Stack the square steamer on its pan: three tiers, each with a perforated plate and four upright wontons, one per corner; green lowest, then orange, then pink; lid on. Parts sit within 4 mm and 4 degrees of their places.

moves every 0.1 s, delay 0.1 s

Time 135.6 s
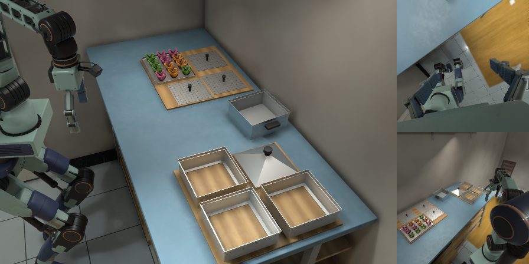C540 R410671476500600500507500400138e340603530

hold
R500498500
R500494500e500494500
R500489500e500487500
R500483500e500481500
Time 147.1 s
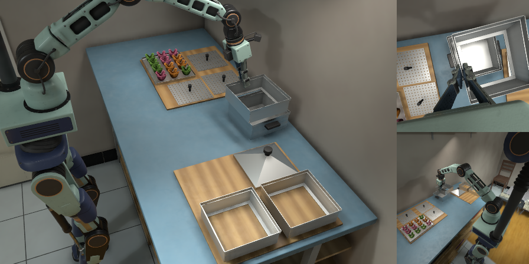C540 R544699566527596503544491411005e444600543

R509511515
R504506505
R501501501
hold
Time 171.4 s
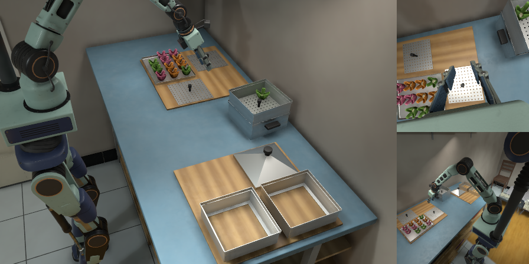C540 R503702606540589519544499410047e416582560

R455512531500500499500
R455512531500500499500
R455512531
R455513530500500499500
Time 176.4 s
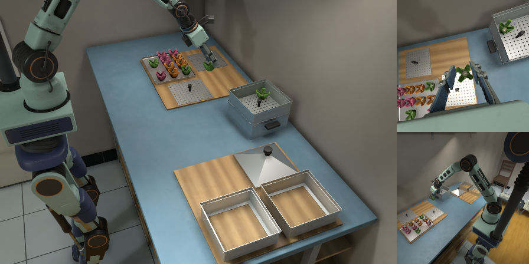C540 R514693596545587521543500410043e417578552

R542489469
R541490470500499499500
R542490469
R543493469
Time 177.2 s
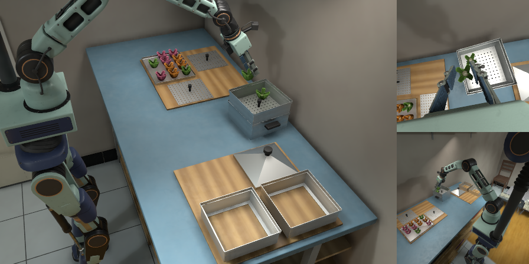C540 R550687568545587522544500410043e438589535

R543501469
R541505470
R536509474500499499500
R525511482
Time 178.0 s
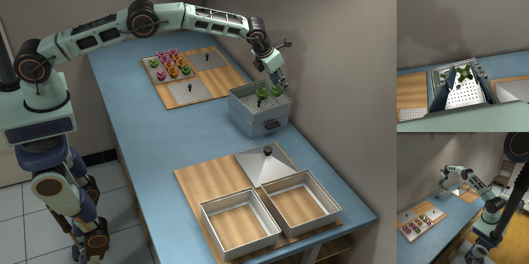C540 R573692551544587523546500411043e456616525

R500500500
hold
hold
hold
R500510500500502501500
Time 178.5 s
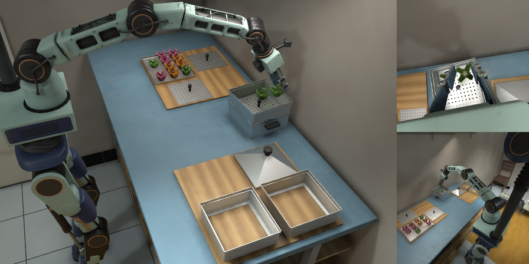C540 R573692551545587523545500411043e456616525

R499521500501504503500
R500529500
R501529500
R500524500
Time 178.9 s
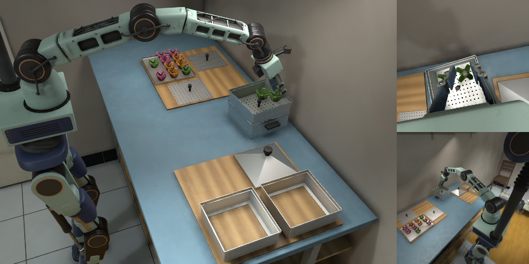C540 R573700551543588522542502409043e457620526

R500517500
R499512500
R500508500
hold
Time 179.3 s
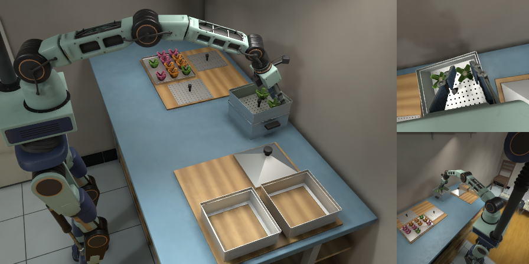C540 R573709551543588522542502409043e458624525

hold
hold
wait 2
R499501500
hold
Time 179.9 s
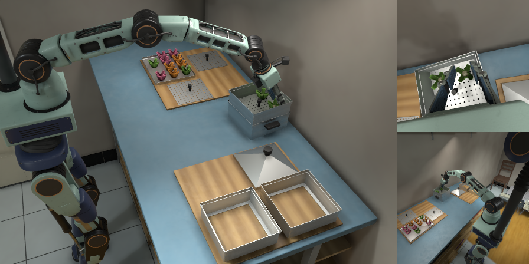C540 R573709551543587522542502409043e458624525

hold
hold
R500501500500500501504
hold
R500501500500500500500
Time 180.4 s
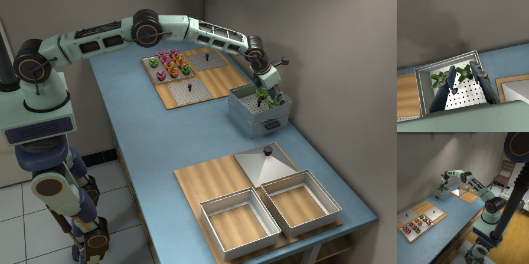C540 R573709551543588522542502409044e458624525

hold
hold
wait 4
R501499499
hold
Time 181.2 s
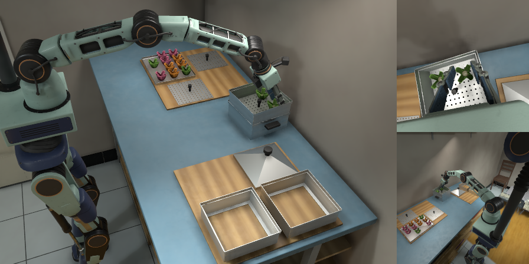C540 R573710551543588522542502409047e458624526

hold
hold
R500492500
R500483500500500500503
R499471501
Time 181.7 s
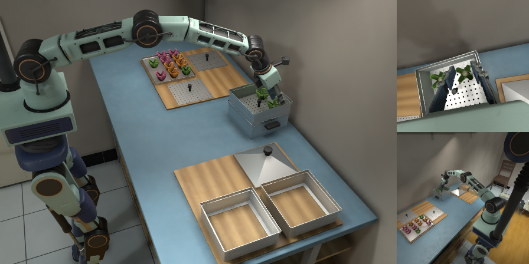C540 R573708550543588522542502409047e458624525

R497464503
R487468511499500501500
R475477519499500502500
R465488528499500503500
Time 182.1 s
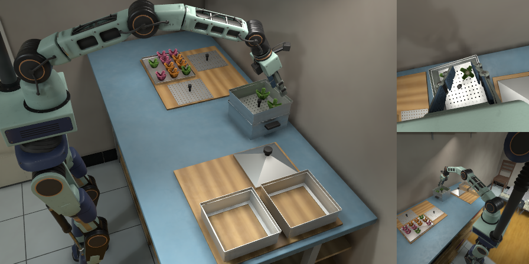C540 R571695552543588522542502409050e455615527

R459495533498500504500
R456500535498501504500
R456501535498501504500
R456500534498500504500
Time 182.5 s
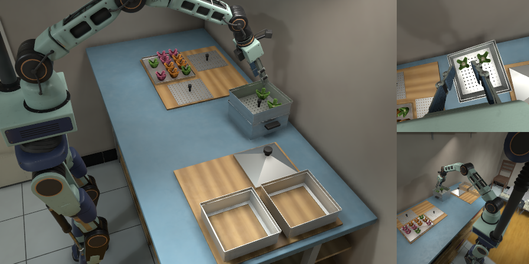C540 R554692566539590520541502409050e446599534

R456501535498500504500
R457503534498501504500
R457507534498501505500e478490526
R458509533498500504500
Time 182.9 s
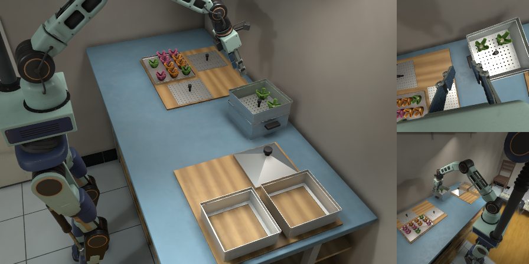C540 R535692581535592517540502409050e435589544

R457510535498500504500
R458511533498501504500
R457512534498501504500
R458511533498500504500
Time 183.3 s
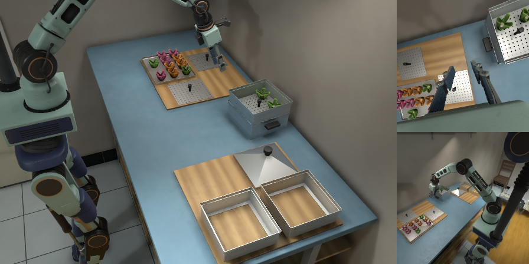C540 R519696595530594515540501408050e426586554

R457511534498500504500
R456511534498500504500
R457511534498500504500
R458511534498501504500
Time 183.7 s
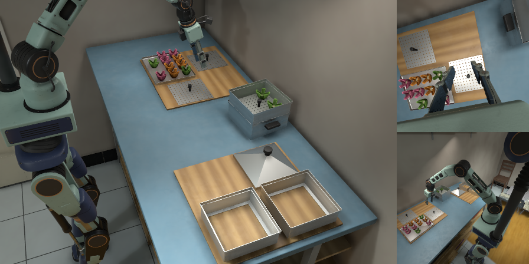C540 R498701611525596511539501408050e418586563

R457511534498501504500
R457511534498500504500
R457511534499500503500
R457512534499501503500
